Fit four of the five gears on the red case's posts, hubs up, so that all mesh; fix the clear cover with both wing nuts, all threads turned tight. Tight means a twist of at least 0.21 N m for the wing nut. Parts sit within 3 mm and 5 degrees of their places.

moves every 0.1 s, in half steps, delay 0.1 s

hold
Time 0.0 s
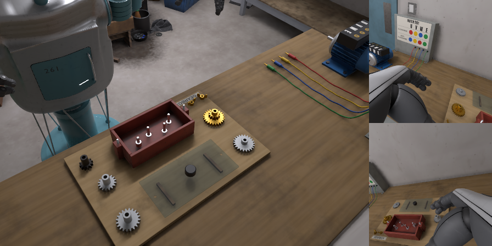C548 R416588367561556556555521419096t515488623i521606624m504606625e330616356 L517599456481565426402491517096t515512623i524395624m506394625e494607557

hold
Li501500500
Li502500500m501500500
Lm502500500
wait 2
Li501500500
hold
Li500502501
R494500501 L503500492500502500500t500495501i500509501m500506500
R485500503 L508498483498506499500t500489501i500514501m500512500
R471500508 L515498464500512497500t500488501i500512500m500512500
R459500511 L525496441499520494500t500487500i500510500m500512500
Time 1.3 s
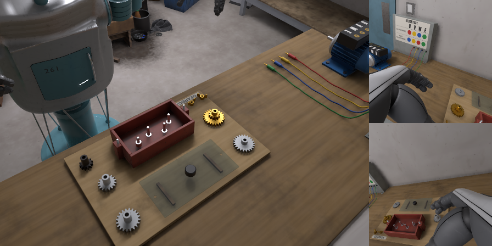C548 R413588368561556556555521419096t515488623i521606624m504606625e327617357 L518599454479564426402492521084t515504624i524407626m506403625e498608553

R454502510 L532498419499528494500t500488500i500511500m500512500
R453500509 L533500402499530492500t500488500i500511500m500512500
R458500508 L526506394500530490500t500488500i500511500m500512500
R468500508 L517508389502530491500t500489500i500505500m501512500e571550358
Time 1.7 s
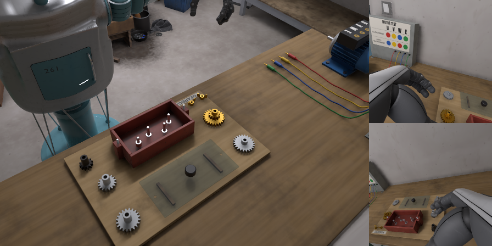C548 R404588370562556556555521419096t515488623i521606624m504606625e319618360 L524599436468566432408497540055t515489624i524420626m506418625e517616531

R481500505 L505514388505530491500t500492500i500506500m501505500e549536364
L497516389506528489500t500498500m500504500
R498500499 L487522392507526488500t500501500i500501500m500501500
L479522393507526488500t500494499i500504499m500505499
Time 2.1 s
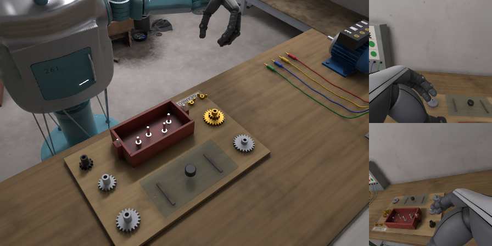C548 R400588371561556556555521419096t515488623i521606624m504606625e317618361 L525602412459571443420501559039t515481625i524427626m507426625e525622502

L468524397508526486500t500498500i500501500m500501500
L459526400509524485500t500495499i500503499m500503499
L453528403508524483500t500501500i500499500m500499500
L445530407509524482500
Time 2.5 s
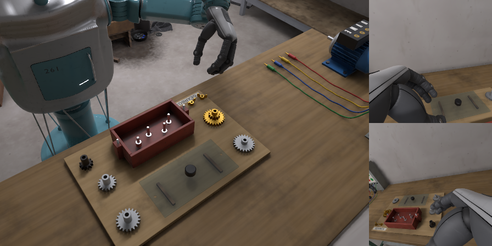C548 R400588371561556556555521419096t515488623i521606624m504606625e317618361 L517608390457579457433504574032t515477624i524430625m507429625e523621480

L440530411511522483500
L436530416512522481500
L431532419510524480500
L426532423510522477500e461482427
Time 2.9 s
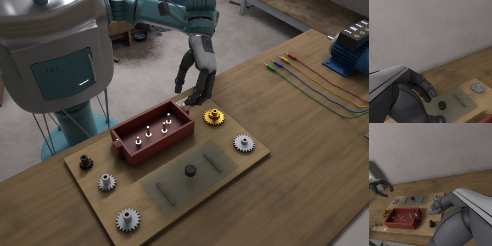C548 R400588371561556556555521419096t515488623i521606624m504606625e317618361 L504615372462588471448505585035t515478624i524428625m507428625e516619462

L421532429510522477500e457480431
L416530435510522477500
L412532440510520477500
L409534445510520475500
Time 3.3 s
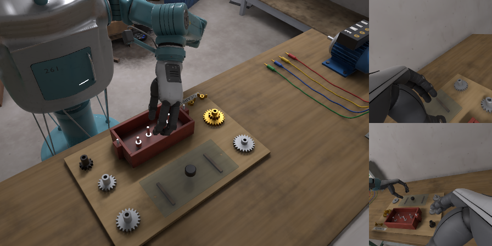C548 R400588371561556556555521419096t515488623i521606624m504606625e317618361 L487622357474595484464505593035t515478624i524428625m507428625e506615446

L406534448510520475500
L406534448510520475500
L421542455508522476500
L442554468509522479500
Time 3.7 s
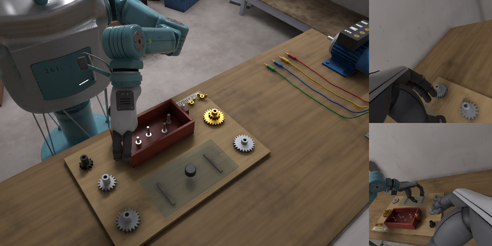C548 R400588371561556556555521419096t515488623i521606624m504606625e317618361 L466631345493600496482503598035t515478624i524428625m507428625e491613434

L466552482507516485500
L486538492503512492500
L497522498502506497500
hold
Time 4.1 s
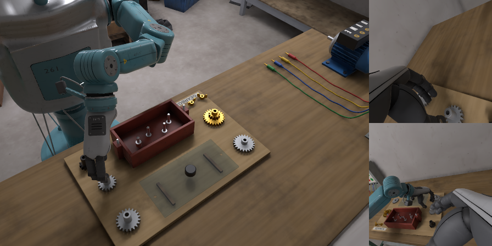C548 R400588371561556556555521419096t515488623i521606624m504606625e317618361 L462640343500600500491500600035t515478624i524428625m507428625e486615431

L500502500
hold
hold
L500508500t500496500i500504500m500504500
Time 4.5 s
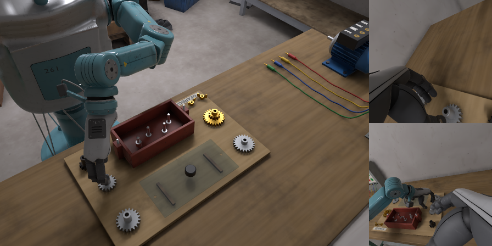C548 R400588371561556556555521419096t515488623i521606624m504606625e317618361 L462640343500600500491500600035t515478624i524428625m507428625e486615431

L500520500e508508506
L500534500t500496500i500504500m500504500e511514506
L500542500499502502500t500497500i500504500m500504500
L500540500t500497500i500504500m500504500
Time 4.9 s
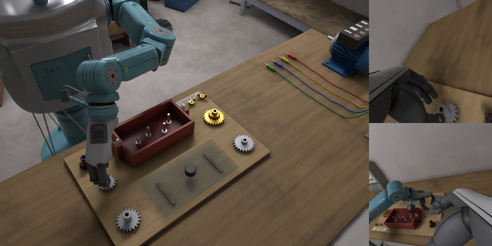C548 R400588371561556556555521419096t515488623i521606624m504606625e317618361 L462648343500600500492500600025t515473624i524434625m507434625e488619431

L500532500500500500500t500497500i500504500m500504500
L498518499t500497500i500504500m500504500
L500508500t500496500i500504500m500504500
Li500505500m500504500
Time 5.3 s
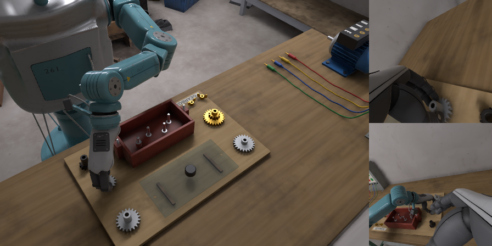C548 R400588371561556556555521419096t515488623i521606624m504606625e317618361 L462651343500600500492500600017t516470624i524438625m507438625e488622432

Lt500496500i500505500m500504500
Lt499499500i500505500m500504500
Lt499501500i500500499m500505500
Li500499499m500505500
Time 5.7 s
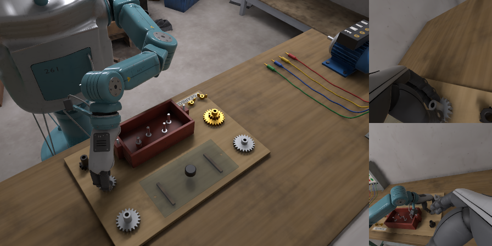C548 R400588371561556556555521419096t515488623i521606624m504606625e317618361 L462651343500600500492500600013t515470625i524442626m507443625e489622432

Lt501494498i499503499m500501499
Lt501487497i499507499m499502498
Lt501489497i499506499m499501498
Lt501489497i499506498m500503498
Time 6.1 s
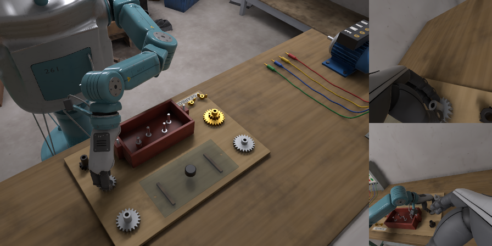C548 R400588371561556556555521419096t515488623i521606624m504606625e317618361 L462651343500600500492500600010t515468624i524442626m506443625e489622432

L500494500t502489497i499507498
L500484500500498500500
L500462500500496500500t502488497m500504499
L502440504500494500500i498508497
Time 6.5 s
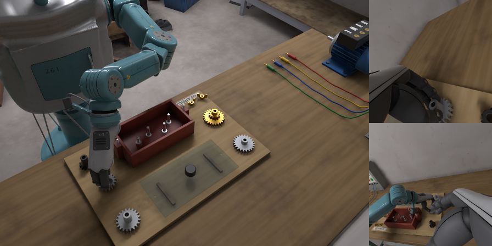C548 R400588371561556556555521419096t515488623i521606624m504606625e317618361 L462646343500600500490500600010t515467624i525442626m507443625e488619431

L513428520498492499500t502488497m499504498
L528428539498488499500t502486495i497510496m499505497
L543448559500486500500t502485495
L552472573500486500500e565494550
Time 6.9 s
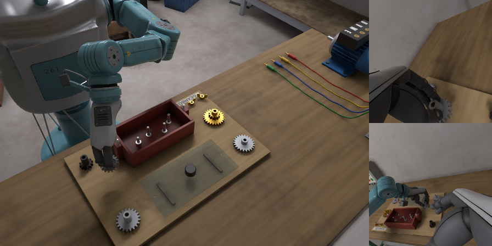C548 R400588371561556556555521419096t515488623i521606624m504606625e317618361 L468634351500600499483501598009t515467624i524442626m506444624e494613435

L557492580500486500500m500504498e570504559
L559498581500486500500e565510563
L559502581500486500500e560512564
L559500584500484500500
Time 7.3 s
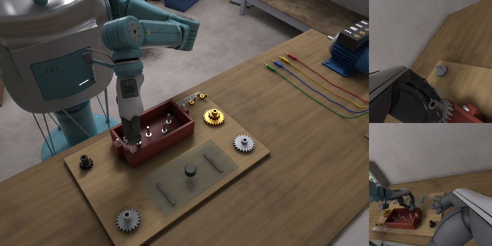C548 R400588371561556556555521419096t515488623i521606624m504606625e317618361 L480632368501600497472503596009t515467624i524442626m506444624e508615449

L559502584500484500500
L559502581500486500500
L554504574503488500500
L547512564503490500500
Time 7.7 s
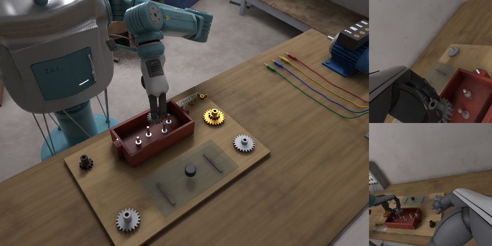C548 R400588371561556556555521419096t515488623i521606624m504606625e317618361 L492633385501600497462503592009t515467624i524442626m506444624e518618464

L533516546
L519520527500498500500
L509514512
hold
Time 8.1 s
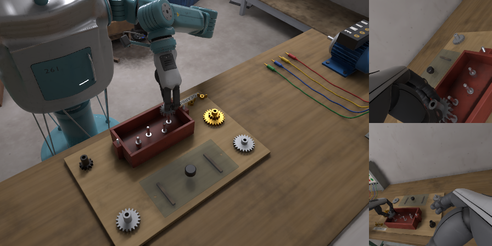C548 R400588371561556556555521419096t515488623i521606624m504606625e317618361 L497636392501600497460503591009t515467624i524442626m506444624e521621472

L500500500
Lt503486496i498511496m500504499
hold
L500502500
L500504503499500502500
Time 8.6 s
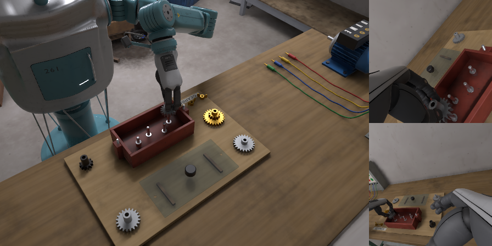C548 R400588371561556556555521419096t515488623i521606624m504606625e317618361 L497637392501600497460503591009t515467624i524442626m506444625e521621472

L500508503496500502500
L500508503
L500508503497500500500
L499508502
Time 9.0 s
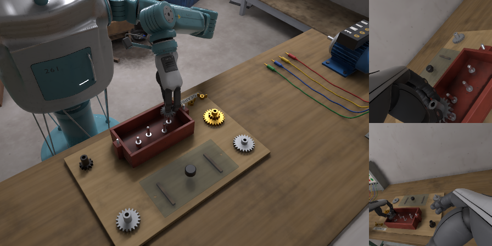C548 R400588371561556556555521419096t515488623i521606624m504606625e317618361 L497638393500600495460504591009t515467624i524442626m506444625e522623474

L500510500
L500510500e501498506
L500510500
L500508500i497512495m500503498
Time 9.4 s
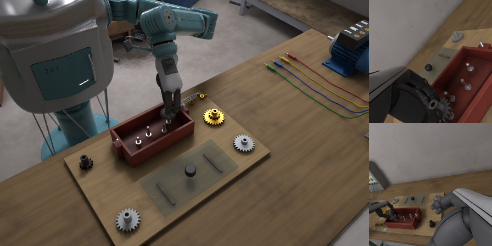C548 R400588371561556556555521419096t515488623i521606624m504606625e317618361 L497640393500600495460505591009t515467624i524442626m506444625e522623475

L500510500
L500510500
L500510500
L500510500
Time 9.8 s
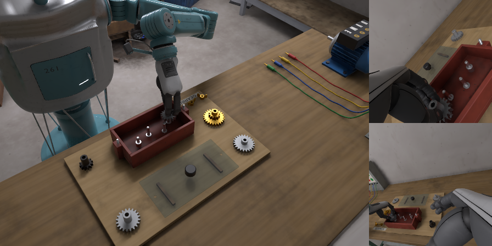C548 R400588371561556556555521419096t515488623i521606624m504606625e317618361 L497643393500600495460505591009t515467624i524442625m506444624e522624476

L500510500
L500510500
L500508500
L500508500
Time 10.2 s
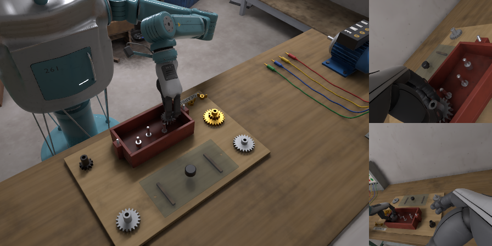C548 R400588371561556556555521419096t515488623i521606624m504606625e317618361 L497645393500600495460505591009t515467624i524442625m506444624e522625476

L500510500
L500510500
L500510500
L500510500
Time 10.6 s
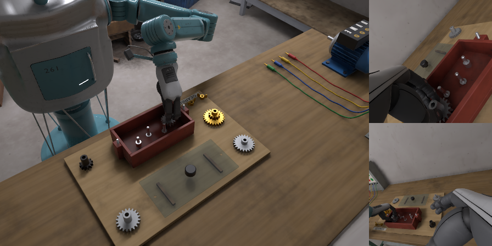C548 R400588371561556556555521419096t515488623i521606624m504606625e317618361 L497647393500600495460505591009t515467624i524442625m506444624e522627477

L500508500
L500500500
Lt504485495m500502499
L500500500
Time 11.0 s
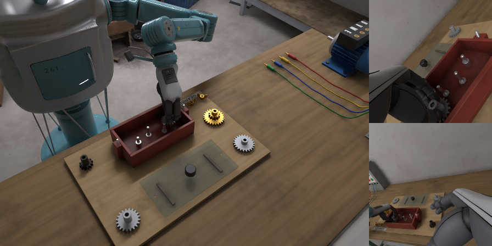C548 R400588371561556556555521419096t515488623i521606624m504606625e317618361 L497647393500600495460505591009t515467624i524442625m506444624e522627477

hold
hold
hold
Lt503487496m500502500
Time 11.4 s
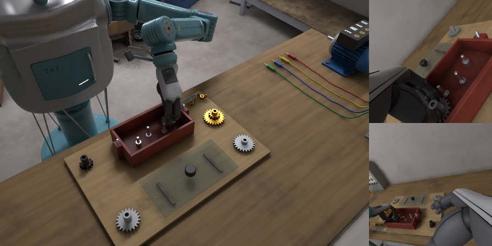C548 R400588371561556556555521419096t515488623i521606624m504606625e317618361 L497647393500600495460505591009t515467624i524442625m506444624e522627477

L500498500t501494499i499505499m500501500
Lt500501500i500499500m500500499
L500494500m500499500
L500482500t500501500i500499500m500498500
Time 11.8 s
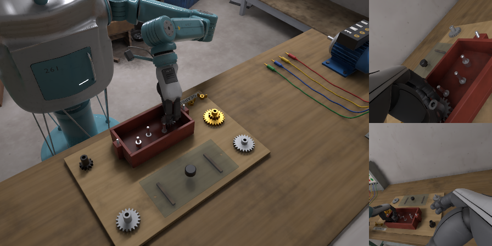C548 R400588371561556556555521419096t515488623i521606624m504606625e317618361 L497647393500600495460505591012t515469624i524440626m506443625e522626477

L498466499t500502500i500498500m500497500
L492446497t500503500i500496500m500496500
L483436489500502500500t500509499i500490499m500489500
L458452470502506501500t500508500i500489500m500488501
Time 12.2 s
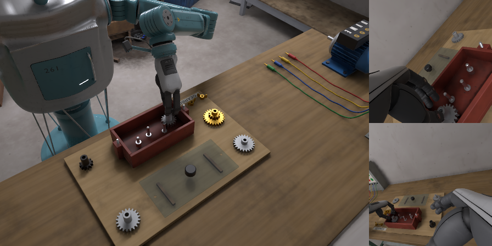C548 R400588371561556556555521419096t515488623i521606624m504606625e317618361 L496637392500600495460505592022t515473624i524435625m506437625e521621472

L433478453503508500500
L420496443503510500500i500497500
L417502444501512498500e459486428
L419504445501512498500e457486434
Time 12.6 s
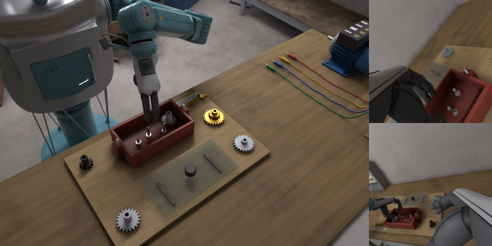C548 R400588371561556556555521419096t515488623i521606624m504606625e317618361 L480634380500600497467503594036t515479624i524428625m506428626e513618457

L419502445500510500500
L418504442502510501500
L418504442502512501500
L419502445500512500500
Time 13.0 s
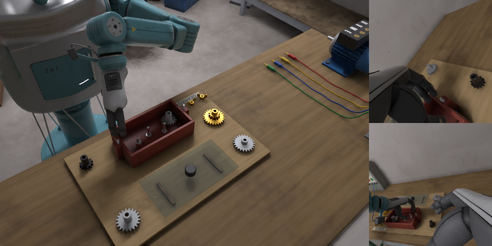C548 R400588371561556556555521419096t515488623i521606624m504606625e317618361 L460635367500600499476501597036t515479624i524428625m506428626e502616442

L420504446500510500500
L431512452500510500500
L448520463500510500500
L470524480502508501500e478502486
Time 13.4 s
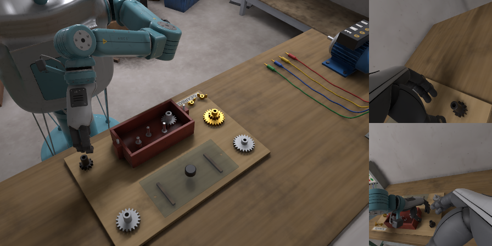C548 R400588371561556556555521419096t515488623i521606624m504606625e317618361 L447637358500600500482500598036t515479624i524428625m506428626e490615433

L488522493
L497512498
L500506500
hold
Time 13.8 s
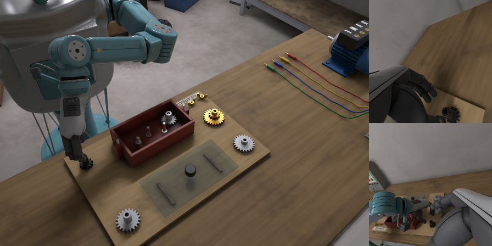C548 R400588371561556556555521419096t515488623i521606624m504606625e317618361 L446640357499600500484500599036t515479624i524428625m506428626e489616432

hold
L500512500498502499500t500496500i500503500m500503500
L500526500t500494500i500505500m500506500
L501538498t500494500i500505500
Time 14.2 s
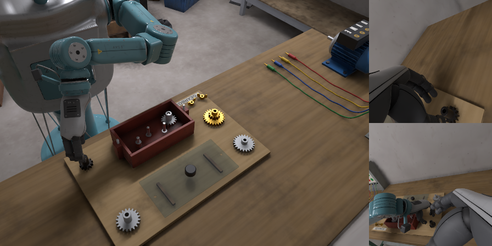C548 R400588371561556556555521419096t515488623i521606624m504606625e316618361 L446643357500600499485501599030t515476624i524431625m506431626e489618433

L501542498501500498500t500495500i500505500m500506500
L500538500t500495500i500505500m500506500
L500526500t500496500i500505500m500506500
L500512500t500496500i500505500m500506500
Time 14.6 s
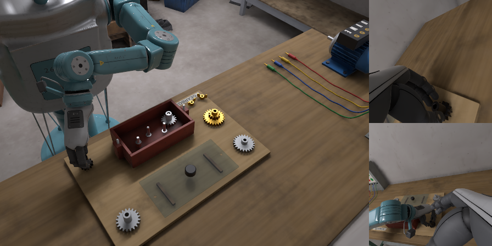C548 R400588371561556556555521419096t515488623i521606624m504606625e316618361 L446650357501600500485500599017t515469624i524437625m506439626e490622433

Lt500495500i500505500m500506500
Lt500500499i500505500m500506500
Lt500498500i500501500m500502499
Lt501492498i499503499m500503498
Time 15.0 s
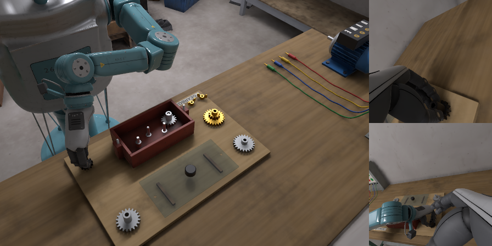C548 R400588371561556556555521419096t515488623i521606624m504606625e316618361 L446651357501600500485500599012t515469625i524441626m506443626e490622433

Lt501485496i498504498m500505497
Lt502482494i498507497m499507496
Lt501486496i499506498m499506497
Lt501490497i499506498m500505498
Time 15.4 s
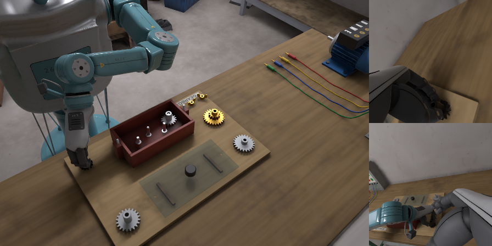C548 R400588371561556556555521419096t515488623i521606624m504606625e317618361 L446651357501600500485500599009t515466624i524440625m506443625e490622433

L500500500
L500498500t500490497
L500488500
L500474500
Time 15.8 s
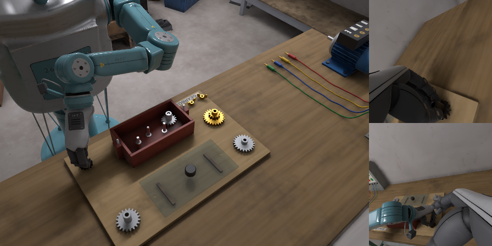C548 R400588371561556556555521419096t515488623i521606624m504606625e317618361 L446650357501600500485500599010t515467624i524440625m507443626e490622433

L503450502499496502500
L512428507499494502500
L537428521498492499500t501488496m499506497
L563440536498490499500t501486496i499507498e542468530
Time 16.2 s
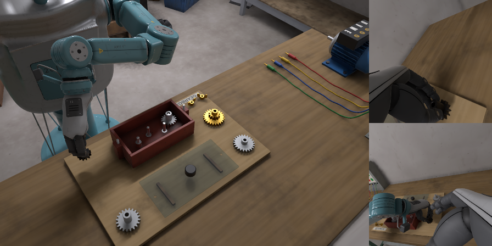C548 R400588371561556556555521419096t515488623i521606624m504606625e316618361 L449637359501600499481501598010t515466624i524440625m506443626e491615434

L581464545500488500500t501485495i498508497m499507496e559484545
L591486550500488500500m500507497e564502554
L594498552500488500500e565512560
L594500552500488500500m500506497e561512565
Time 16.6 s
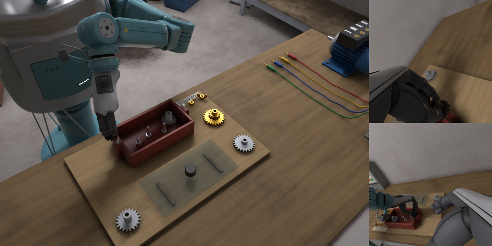C548 R400588371561556556555521419096t515488623i521606624m504606625e317618361 L468632369501600498473502596009t515466624i524440625m506444625e504614445

L594500552500488500500
L591500552500488500500
L583506546500490500500
L571512539500492500500
